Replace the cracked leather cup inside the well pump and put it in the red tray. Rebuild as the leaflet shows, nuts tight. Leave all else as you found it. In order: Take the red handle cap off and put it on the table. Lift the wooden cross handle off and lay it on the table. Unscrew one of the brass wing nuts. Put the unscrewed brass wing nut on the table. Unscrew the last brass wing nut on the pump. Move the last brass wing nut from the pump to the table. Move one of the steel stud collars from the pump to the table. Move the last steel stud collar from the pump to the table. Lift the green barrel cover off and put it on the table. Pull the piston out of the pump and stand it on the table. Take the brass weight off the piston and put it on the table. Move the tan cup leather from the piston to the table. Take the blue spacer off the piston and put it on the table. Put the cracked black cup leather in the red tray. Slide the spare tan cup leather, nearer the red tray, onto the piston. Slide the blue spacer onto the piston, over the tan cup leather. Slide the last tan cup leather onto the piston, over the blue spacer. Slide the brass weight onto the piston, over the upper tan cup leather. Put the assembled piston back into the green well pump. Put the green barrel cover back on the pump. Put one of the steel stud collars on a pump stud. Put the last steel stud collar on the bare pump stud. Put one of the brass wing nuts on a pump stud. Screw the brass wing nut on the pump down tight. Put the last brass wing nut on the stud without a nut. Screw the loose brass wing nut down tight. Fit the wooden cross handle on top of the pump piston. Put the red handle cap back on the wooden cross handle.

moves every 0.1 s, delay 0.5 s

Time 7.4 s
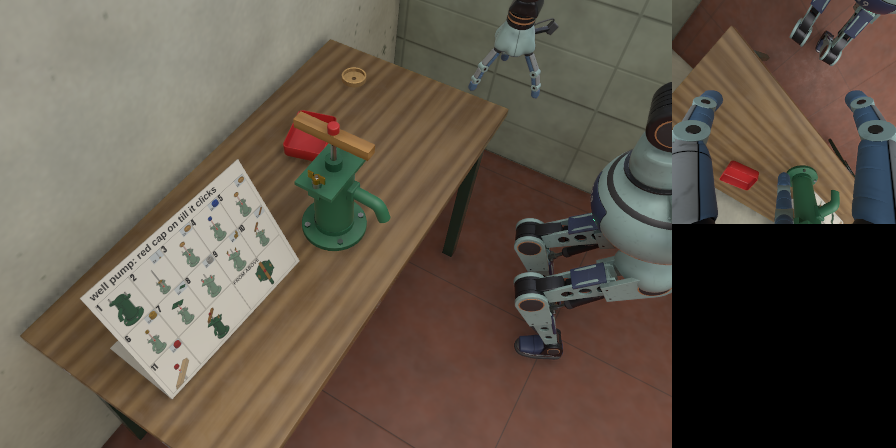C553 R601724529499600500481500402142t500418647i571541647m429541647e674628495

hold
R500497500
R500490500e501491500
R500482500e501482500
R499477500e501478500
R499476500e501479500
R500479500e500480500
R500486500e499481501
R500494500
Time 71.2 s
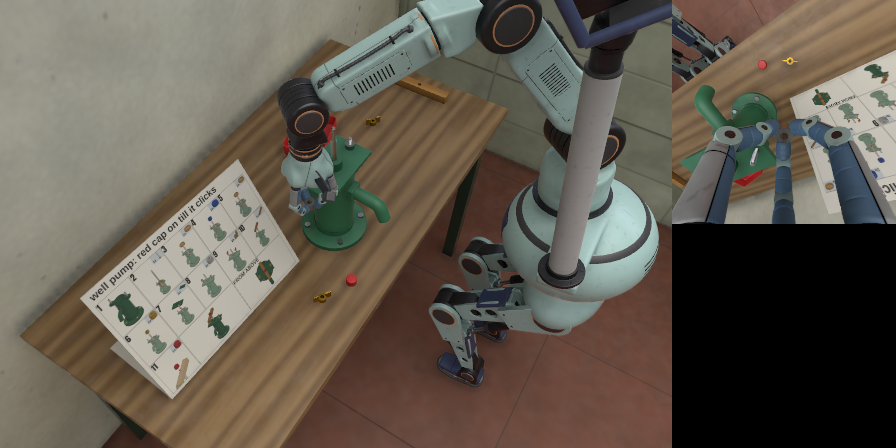C553 R489728431500600500400500504015t500486646i513508646m485508646e565637458

R498548479
R499549481
R499550483i486491492m516491491
R499550485
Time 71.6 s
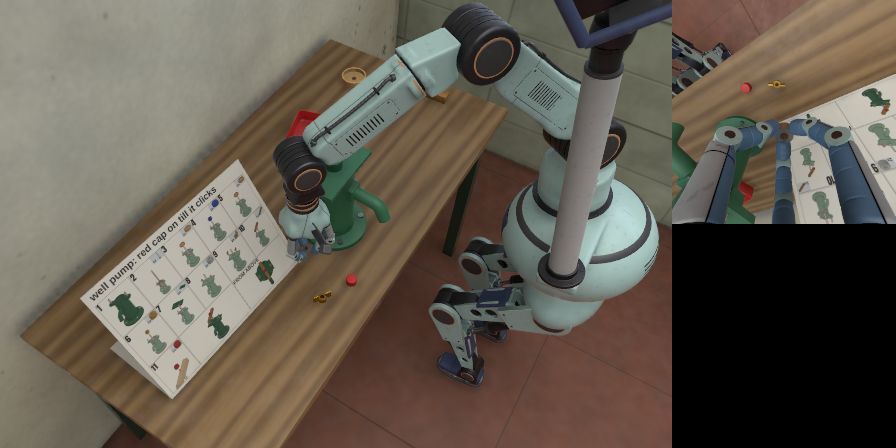C553 R487748417500600500400500504015t500486646i513508646m485508646e557646450

R499544490
R500535495
R500523498
R500514500
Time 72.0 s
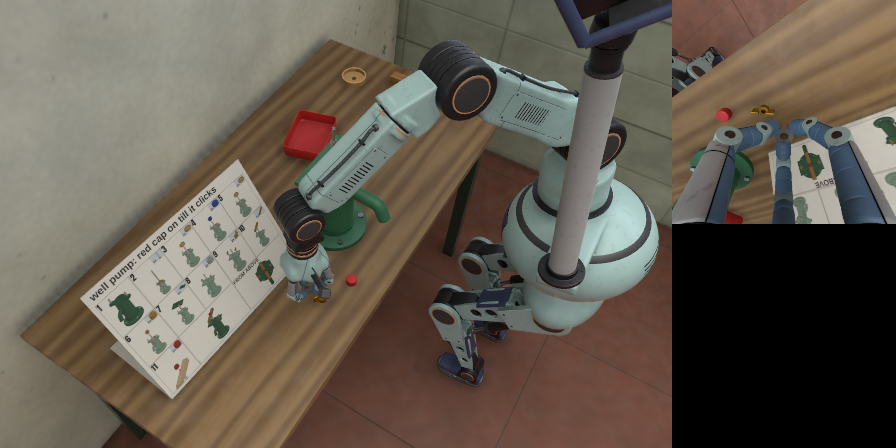C553 R486770409500600500400500504015t500486646i513508646m485508646e550659443

hold
R500501500
hold
hold
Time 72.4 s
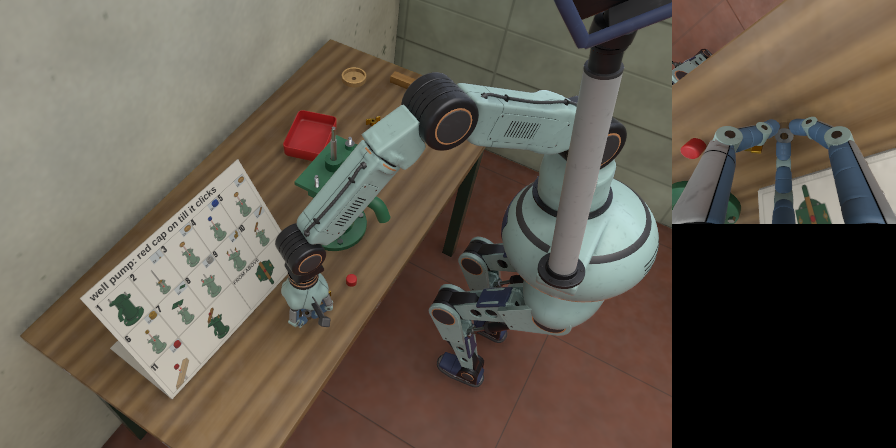C553 R486785405500600500400500504015t500486646i513508646m485508646e545669439

hold
R500501500
R500502500
R500500500
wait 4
Ri486492493m516490491
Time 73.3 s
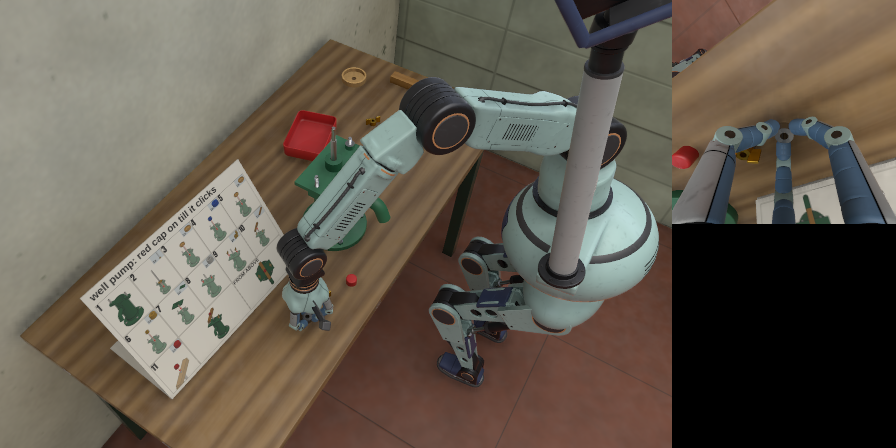C553 R486787405500600500400500504015t500486646i513507646m485508646e545670439

Rt500510495i489494494m513492492
R501500500t500504498i496498498m505497497
Rt500499500i501500500m499501500
Rt500497500i503501500m498501500
Rt500495500i504502500m496502500
Rt500486500i512507500m489507500
Rt500487500i512507500
Ri508505500
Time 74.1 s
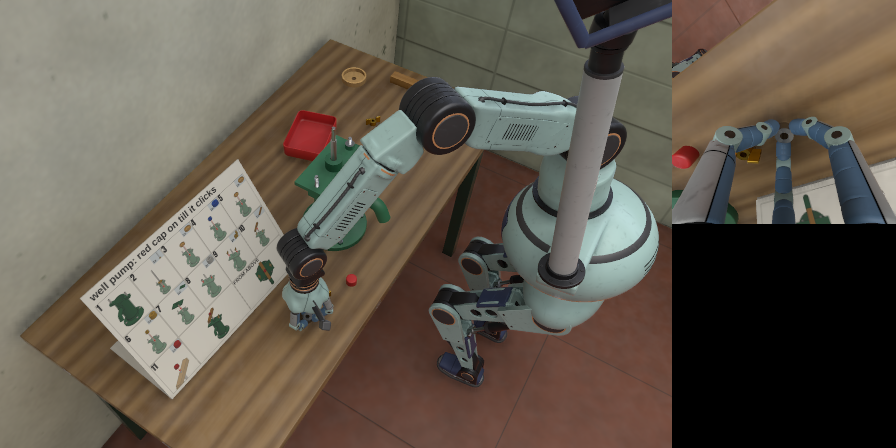C553 R486787405500600500400500504016t500485646i514508646m485508646e545670439

Rt500497500i504503500m497502500
Ri501501501
R500499500i500500501
R500490500500499500500
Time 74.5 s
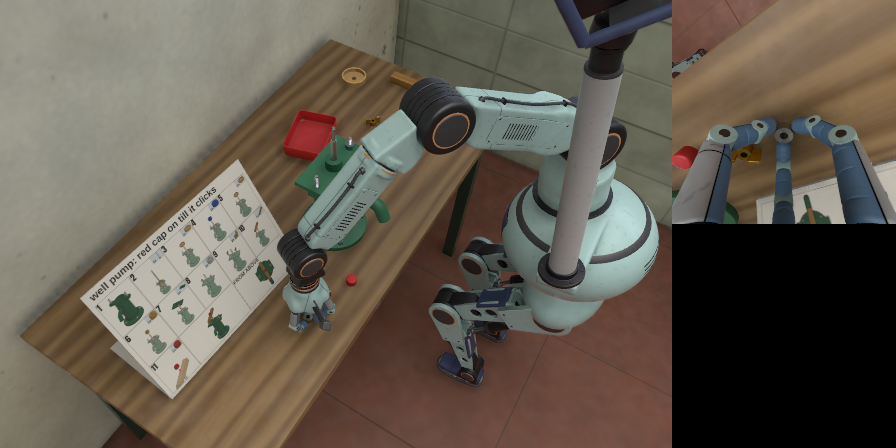C553 R486787405500600500400500504033t500475646i521512646m478512646e545670439

R501478501500498500500t500501500m501500500
R507465506500494500500
R513456511500490500500
R518452515500488499500
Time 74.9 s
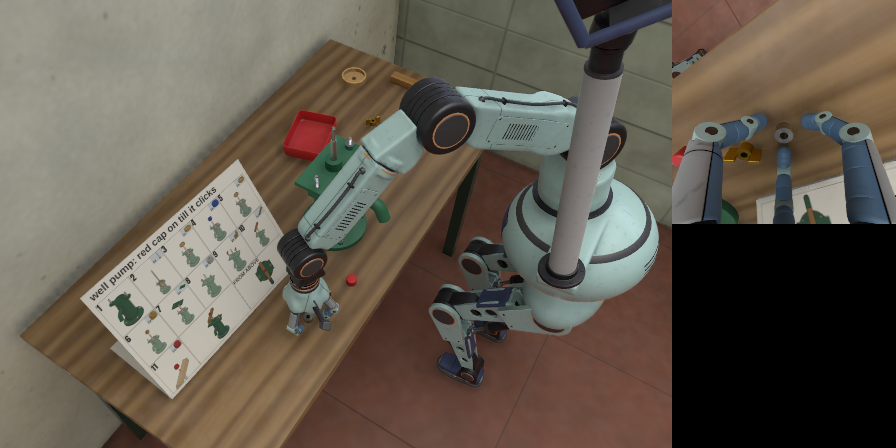C553 R486787405500600500400500504045t500469646i526515647m473515646e545670439

R522453519500488499500
R523457522500488499500
R524458524500487499500
R525458526501487499500
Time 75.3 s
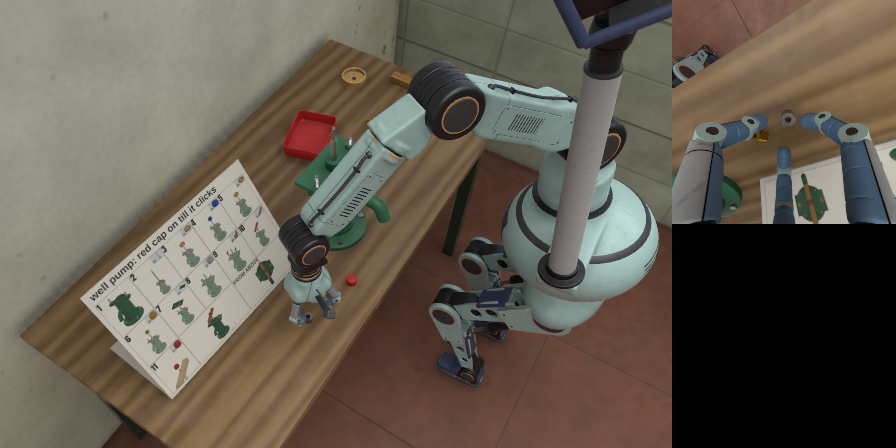C553 R489773408499600500400499496044t500470646i526515647m474515646e550658442

R525460527501488499500
R524462529500488499500
R524462532500488499500
R523464533500488499500
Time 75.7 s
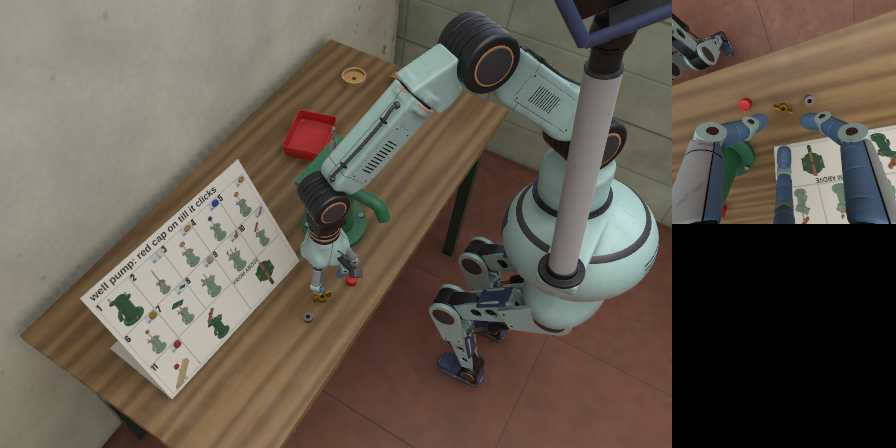C553 R499753417500600499403499476044t500470646i526515647m474515646e562641451

R522465535501488499500
R520466539501487500500
R518469541500487499500
R514474544500488499500
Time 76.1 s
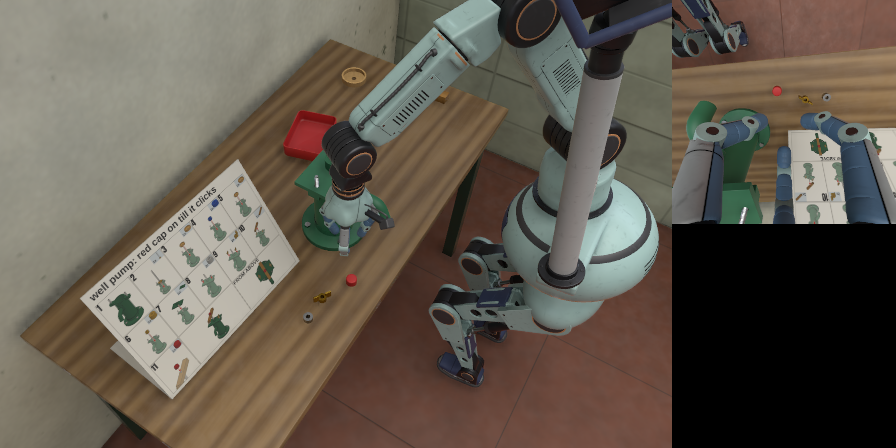C553 R510736430500600499409499459044t500470646i526515647m474515646e577628461

R510478548501488499500
R503486551501488499500
R495495552501488499500
R485507551501488500500
